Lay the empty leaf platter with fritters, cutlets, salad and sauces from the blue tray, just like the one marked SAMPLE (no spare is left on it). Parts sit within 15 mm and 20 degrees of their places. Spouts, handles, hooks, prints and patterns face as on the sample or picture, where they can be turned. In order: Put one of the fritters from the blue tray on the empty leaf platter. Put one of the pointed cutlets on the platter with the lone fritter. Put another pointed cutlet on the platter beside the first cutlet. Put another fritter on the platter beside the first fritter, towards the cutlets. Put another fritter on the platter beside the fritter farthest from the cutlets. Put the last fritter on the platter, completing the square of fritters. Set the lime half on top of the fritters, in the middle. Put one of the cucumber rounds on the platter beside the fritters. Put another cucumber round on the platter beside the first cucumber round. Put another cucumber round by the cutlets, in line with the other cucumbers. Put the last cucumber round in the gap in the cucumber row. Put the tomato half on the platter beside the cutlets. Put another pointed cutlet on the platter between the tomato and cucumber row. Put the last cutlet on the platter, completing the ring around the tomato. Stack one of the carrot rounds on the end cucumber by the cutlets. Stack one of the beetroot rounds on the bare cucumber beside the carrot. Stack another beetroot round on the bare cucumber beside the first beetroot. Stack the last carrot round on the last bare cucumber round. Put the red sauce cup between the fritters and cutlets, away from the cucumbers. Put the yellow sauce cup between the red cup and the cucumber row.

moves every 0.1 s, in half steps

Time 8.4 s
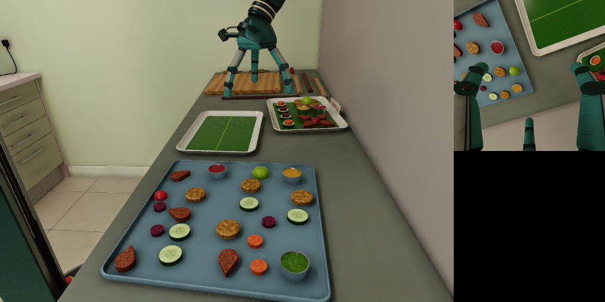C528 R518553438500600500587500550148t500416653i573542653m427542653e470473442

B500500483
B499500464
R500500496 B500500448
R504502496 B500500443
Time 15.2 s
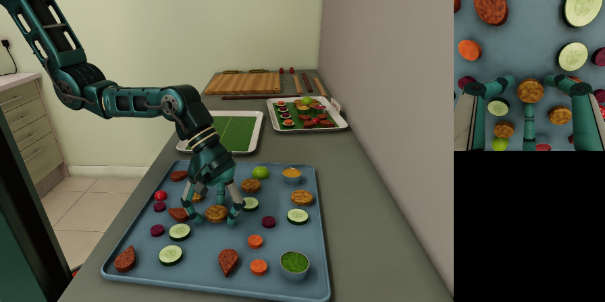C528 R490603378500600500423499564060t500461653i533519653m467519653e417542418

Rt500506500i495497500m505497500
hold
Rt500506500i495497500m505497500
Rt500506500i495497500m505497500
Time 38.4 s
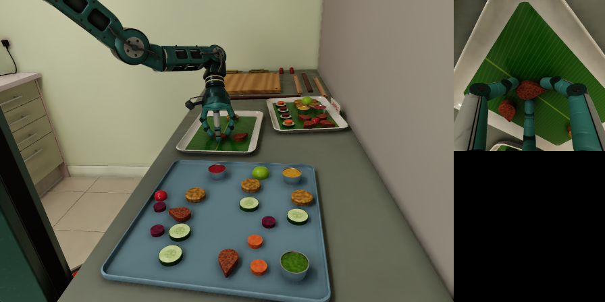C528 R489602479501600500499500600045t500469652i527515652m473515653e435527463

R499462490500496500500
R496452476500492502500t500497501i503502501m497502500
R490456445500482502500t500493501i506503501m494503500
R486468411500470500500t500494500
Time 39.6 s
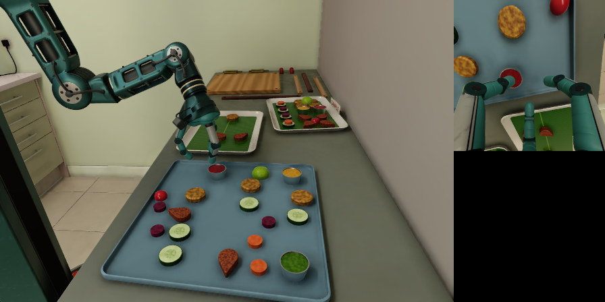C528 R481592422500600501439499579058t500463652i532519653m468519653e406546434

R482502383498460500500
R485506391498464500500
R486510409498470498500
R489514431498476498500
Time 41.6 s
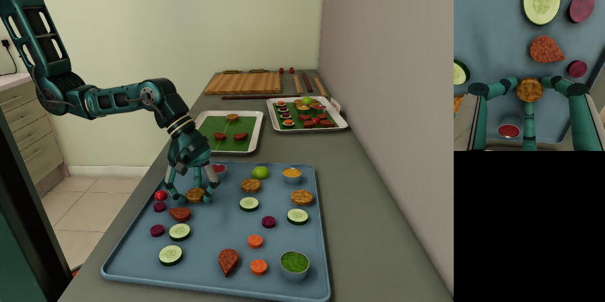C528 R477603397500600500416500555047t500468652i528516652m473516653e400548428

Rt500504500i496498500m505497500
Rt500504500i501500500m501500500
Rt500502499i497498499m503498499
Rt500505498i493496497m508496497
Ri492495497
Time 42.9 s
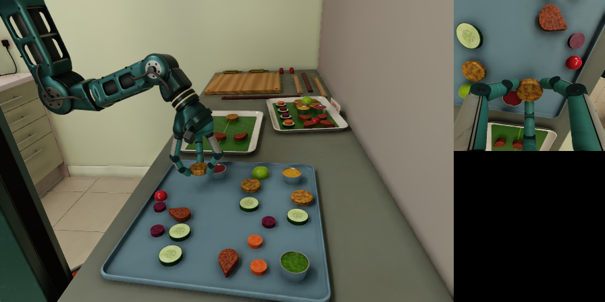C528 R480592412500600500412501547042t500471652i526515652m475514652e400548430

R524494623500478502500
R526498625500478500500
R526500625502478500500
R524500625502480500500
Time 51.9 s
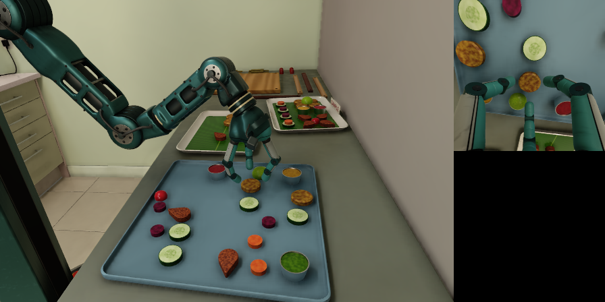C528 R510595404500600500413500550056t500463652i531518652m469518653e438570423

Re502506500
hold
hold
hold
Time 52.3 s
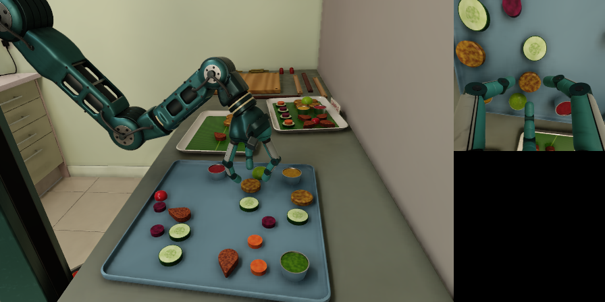C528 R510595404500600500413500550056t500463652i531518652m469518653e439571423

R498516500
R498530500500498500500
R498534500
R500528500
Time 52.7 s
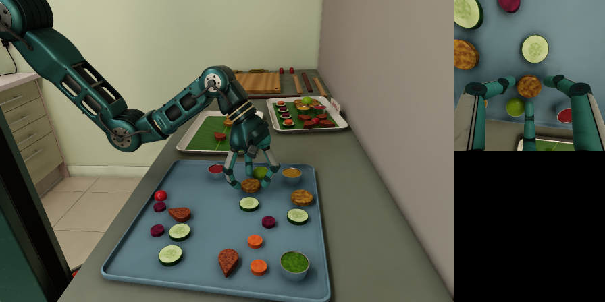C528 R510601404500600500413500549056t500463652i531518652m469518653e437572423

R500522500
R500516500t500502500i498499500m503498500
R500508500t500505500i496498500m505497500
hold
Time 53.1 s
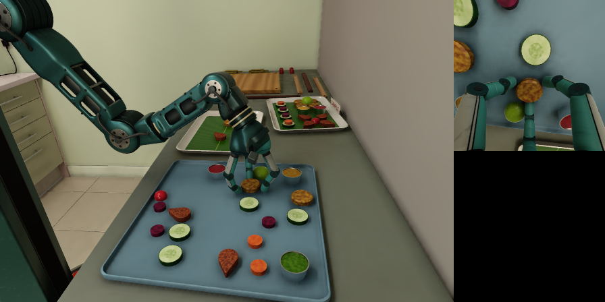C528 R510603404500600500413500549050t500467652i529517652m472516653e436573423

Rt500505500i496498500m504497500
Rt500505500i496498500m505497500
Rt500502500i496498500m502499500
Rt500502499i497498499m503498499
Rt500505498i493496497m508496497
R500500500
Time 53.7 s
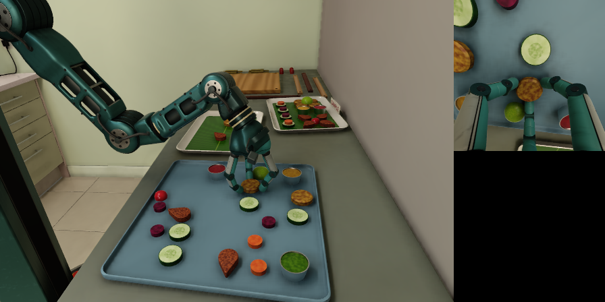C528 R510603404500600500413500549043t500470652i526515652m474515652e436573423

R500492500
R500480502
R503458508
R501446522500498500500
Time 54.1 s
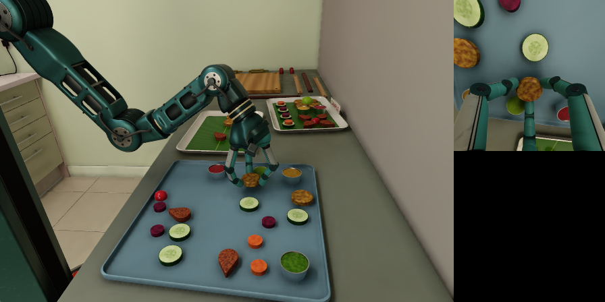C528 R510597405500600500413500549043t500470652i526515652m475515652e437572423

R502452558500494500500
R505468598500492500500
R504486624500490502500
R505494630500488502500
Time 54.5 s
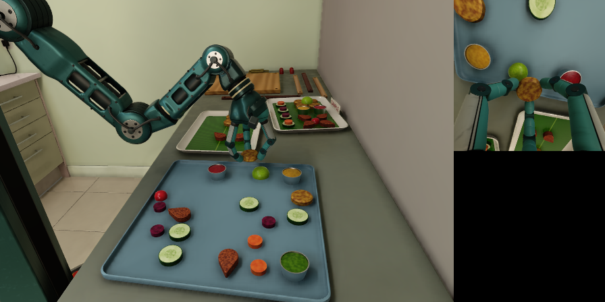C528 R511592425500600500410500543042t500470652i526515652m475514652e440570431

R505500630500488500500
R505500630500488500500
R505500630500488500500
R505500630500488500500
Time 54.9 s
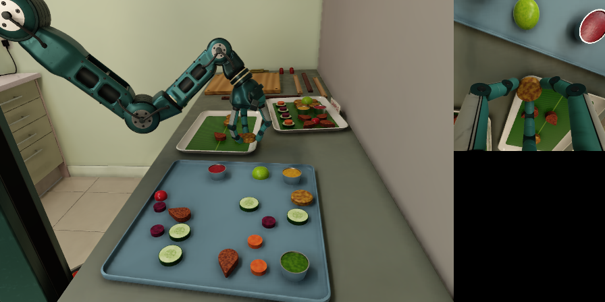C528 R512592452500600499406500535042t500471652i525515652m475514652e440569444

R505500630500490500500
R505500630502490500500
R505498632502488500500
R505500630502488500500
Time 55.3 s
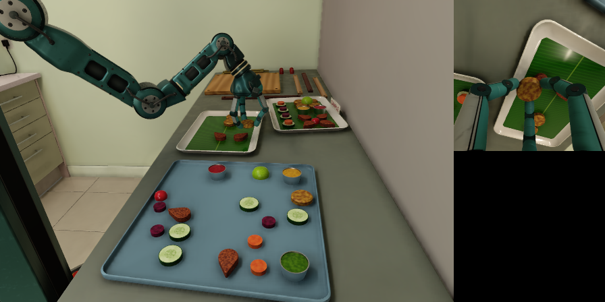C528 R513592479499600499404500528042t500471652i525515652m475514652e442564457

R507500630500488500500
R505500630500490500500
R504502626502490498500
R504508618502490498500
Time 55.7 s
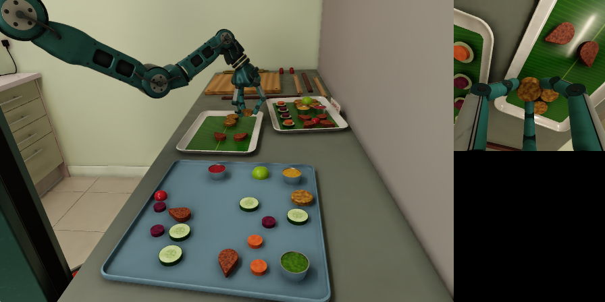C528 R513592506500600499402500520041t500471652i525515652m475514652e444554471

R503516598502490500500
R503520572
R503522540502496500500
R501520518
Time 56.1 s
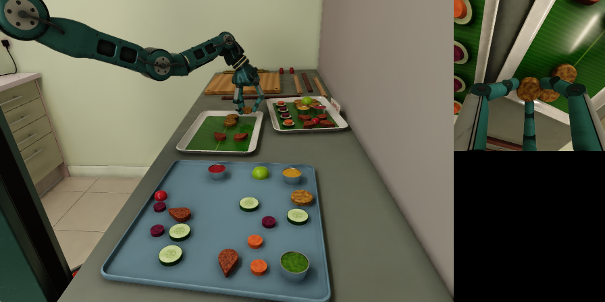C528 R514596519499600500401499516041t500471652i525515652m475514652e446543480

R500512504
hold
hold
R500512500
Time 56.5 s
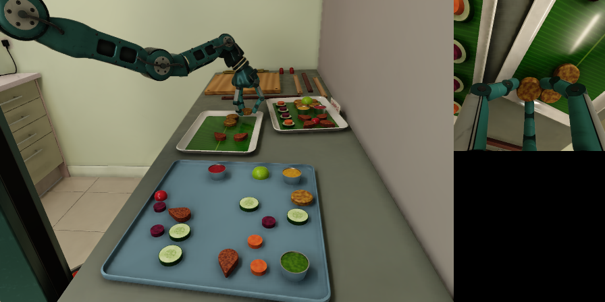C528 R514597519500600500401500516041t500471652i525515652m475514652e445543480

R500522500500500498500
R500524498
R500520498
R500516500
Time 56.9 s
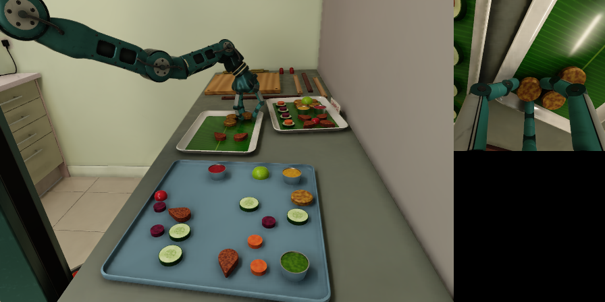C528 R514602519500600500401500516041t500471652i525515652m475514652e445544480

R500512500t500503499i496497499m504497498
Rt500501500i499499500m501499500
Rt500499500i501500500m499500500
Rt500498500i501501500m499501500
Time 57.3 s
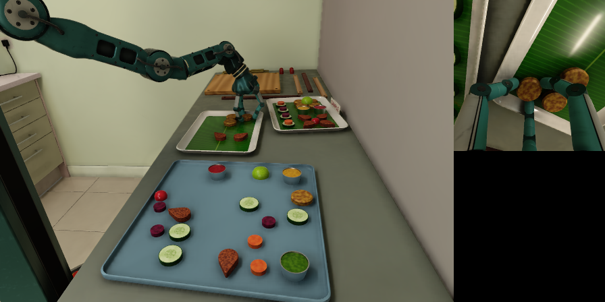C528 R514603519500600500401500516044t500470652i526515652m474515652e445544480

Rt500498500i502501500m498501500
Rt500497500i502501500m498501500
Ri502501500m498501500
Rt500498500m497502500
Ri502501500
Rt500499500
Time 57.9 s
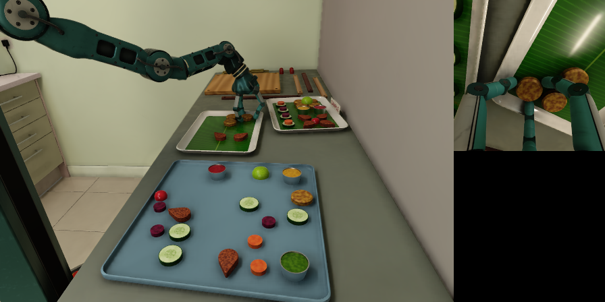C528 R514603519500600500401500516051t500466652i529517652m470517652e445544480

hold
Rt500499500
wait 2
R500492500
R500480500
R500458496
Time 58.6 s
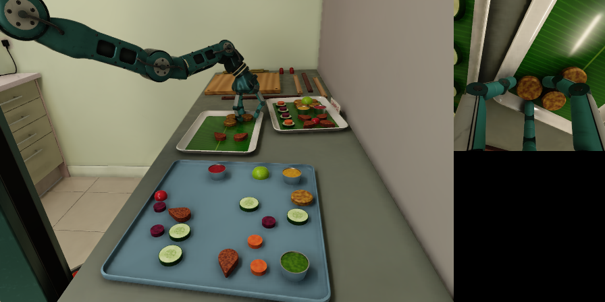C528 R514601519500600500401500516053t500465652i530517652m470517652e445544480

R501440488500502500500t500499500i501501500m499501500
R507432455500508500500
R515438423500516500500
R519460394500520502500
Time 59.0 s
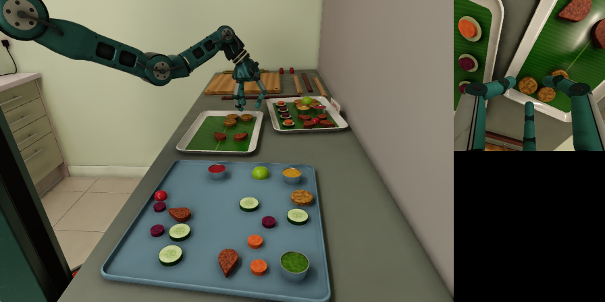C528 R515589511501600500402501521055t500464652i531518652m469518652e446547476

R522482382498522502500
R522496376498524502500
R522500376498524500500
R522502374500524500500
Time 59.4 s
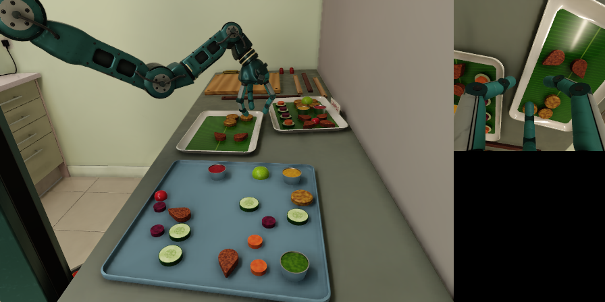C528 R520586486500600500407500537055t500464652i531518652m469518652e449553465

R522500376500524500500
R522500376500524500500
R522500376498524500500
R522500376498524500500
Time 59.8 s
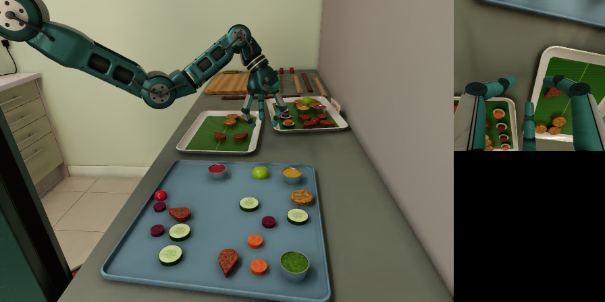C528 R524587460500600500415500553055t500464652i531518652m469518652e451556452

R522500376498524500500
R522500376500524500500
R522500376500524500500
R522498376500524500500
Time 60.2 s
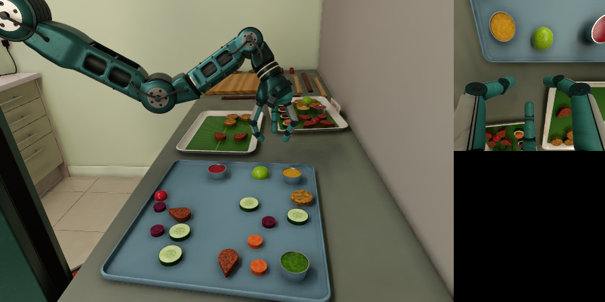C528 R529587435500600500425500567055t500464652i531518652m469518652e455554440

R522500376498524500500
R522500376498524500500
R522502376498524500500
R520508380500524498500
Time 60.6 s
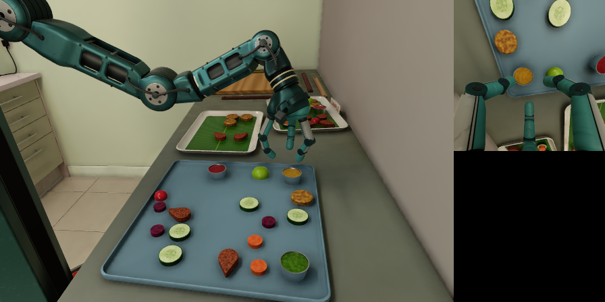C528 R534587409499600500438500578055t500464652i531518652m469518652e460548427

R519518391500522498500
R514530415500516500500
R510536441498510500500
R506534470498506498500
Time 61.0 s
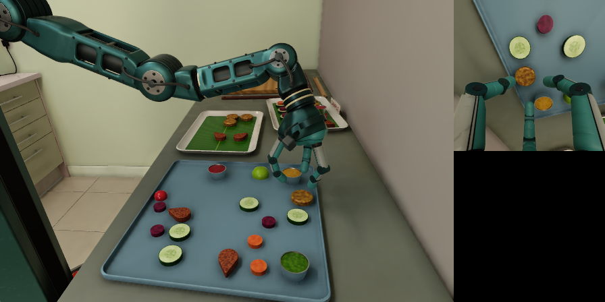C528 R537592390499600500448499585055t500464652i531518652m469518652e463539418

R503524490
R502512498
hold
hold
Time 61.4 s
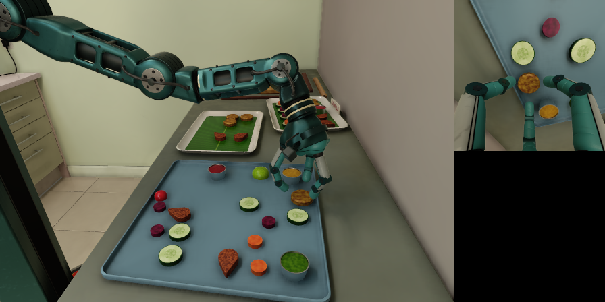C528 R537596389500600500449500586055t500464652i531518652m469518652e463538417

hold
R500514502
R500528502
R500532502
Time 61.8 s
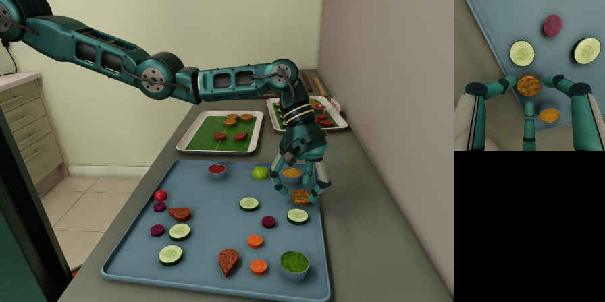C528 R537599389500600500449500586055t500464652i531518652m469518652e463538417

R500526500
R500520500
R500514500500500500500t500502500i498499500m502499500
R500508500t500504500i496498500m504497500
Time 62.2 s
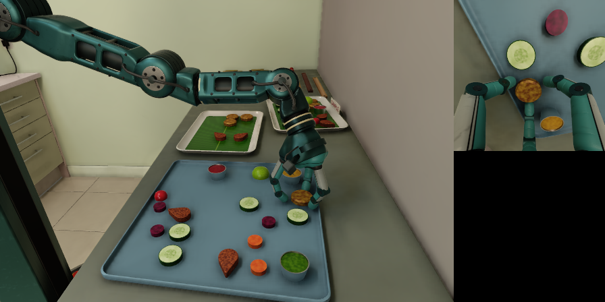C528 R537603389500600500449500586053t500465652i530518652m470517652e464537417

Rt500504500
Rt500504500i496498500m504497500
Rt500504500i496498500m504497500
Rt500499500i496498500m501500500
Ri499499500
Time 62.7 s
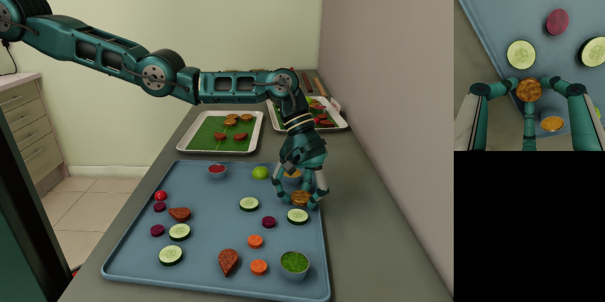C528 R537603389500600500449500586046t500468652i526515653m473516653e464537417

Rt500504499i497498499m505497498
R498500500t500507498i493496497m509495497
R500492500
R500478502
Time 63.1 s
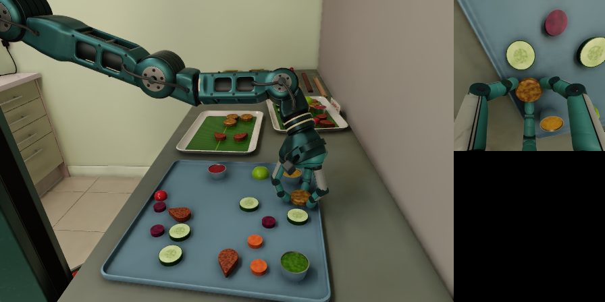C528 R537602389500600500449500586043t500470652i525514652m474515652e464537417

R499458512500498500500
R494448528500492500500
R486452565500482500500
R477468602500474500500
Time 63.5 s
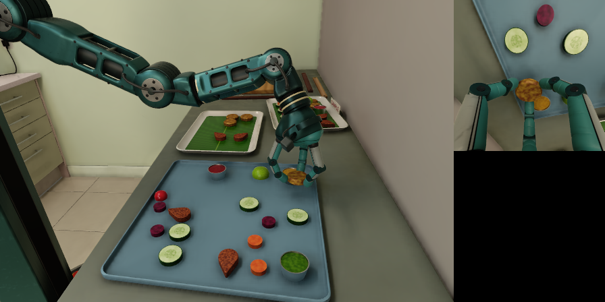C528 R535593398500600500442500581042t500470652i525514652m475515652e461544421

R472484624500470502500
R473494630500468502500
R471498632500468502500
R471502632502468500500
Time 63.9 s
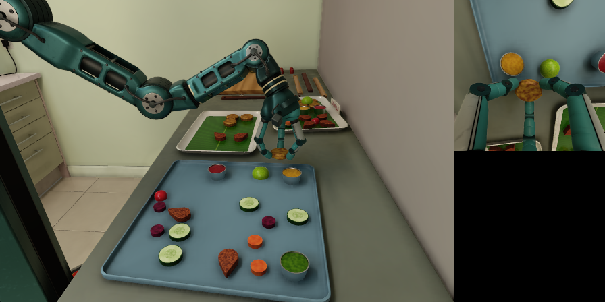C528 R529592425500600499425501566041t500470652i524514652m475514652e455555433

R471500630502468500500
R473500630500466500500
R473500632500466502500
R473500630500468502500
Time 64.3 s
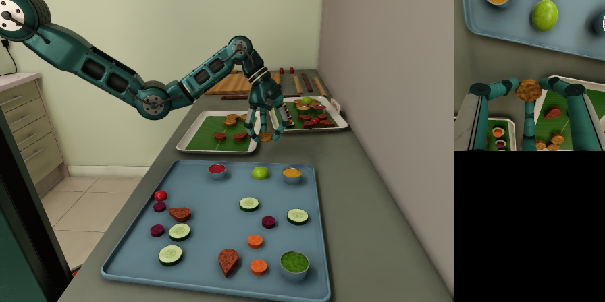C528 R523592452500600499412500547041t500470652i524514651m475514652e449560445

R471500630502468500500
R471500630502468500500
R471500630502468500500
R472500628500468500500
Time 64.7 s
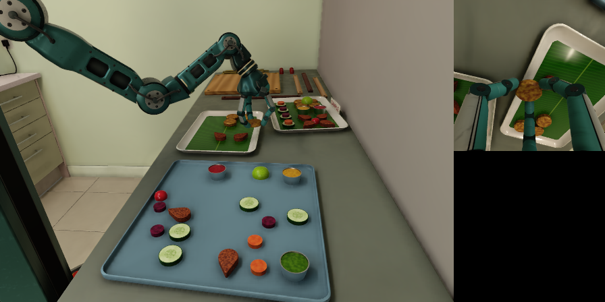C528 R517592479500600500403500525041t500470652i524514651m475514652e445561457

R474504626500468500500
R474508620500470500500
R479514600502476500500
R483520573502482500500
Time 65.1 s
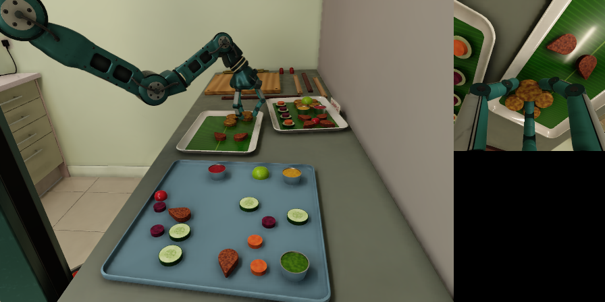C528 R512594502500600499400500506040t500470652i524514651m475514652e442558468

R491522541502490500500i496497499m506498498
R495520518
R500512504500498500500
hold
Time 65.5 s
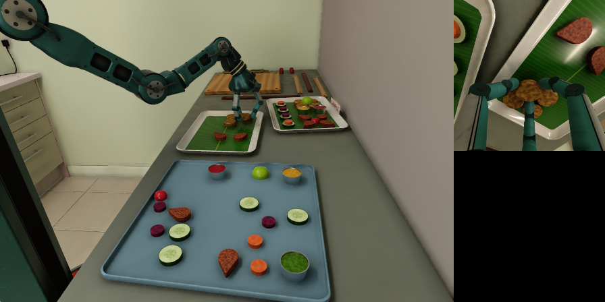C528 R511597506500600499400500502040t500470652i524514652m476514652e441558470

R500500500
R500500500502500500500
hold
Rm506498498
Rm506498498
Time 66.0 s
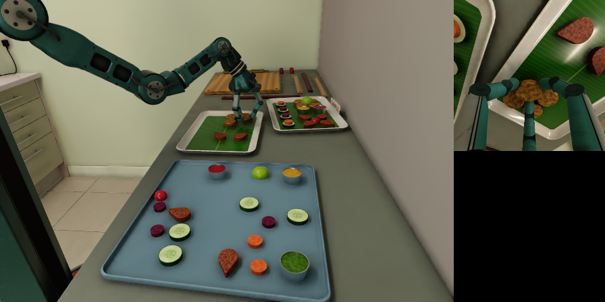C528 R511598506500600500400500502040t500470652i524514652m476514652e441558470

R500508502500502500500i495497498m506498498
R500520502m506498498
R500524502500502500500m506498498
R500520502m506498498
